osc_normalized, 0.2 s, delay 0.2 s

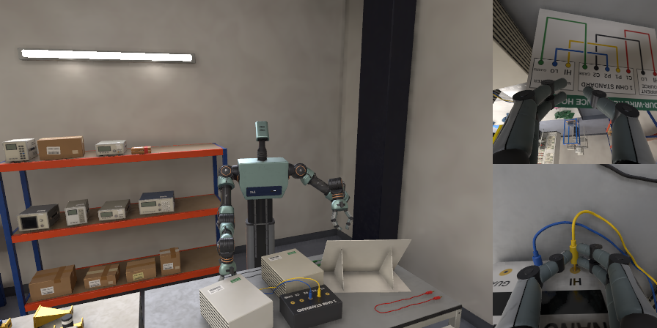R 605 -251 51, 0 0 -100, -50 86 0, 5, tips 0 -12 144, 12 10 145, -12 10 145. L 491 374 291, 43 4 -90, 1 100 5, 24, tips 0 21 145, 12 -20 147, -12 -20 147. Base. Camera 1921 -250 939, -98 8 -19, 8 100 -2

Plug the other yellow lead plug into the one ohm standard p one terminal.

[0.000, 0.000, 0.000, 0.000, 0.000, 0.000, 1.00, 0.000, 0.000, 0.000, 0.000, 0.000, 0.000, 0.000, 0.000, 0.000, 0.000, 0.000, 0.000, 0.000, 0.000, 0.000, 0.62, 0.000, 0.000, 0.000, 0.000, 0.000, 0.000, 0.000, 0.000, 0.000, 0.000, 0.000, 0.000]
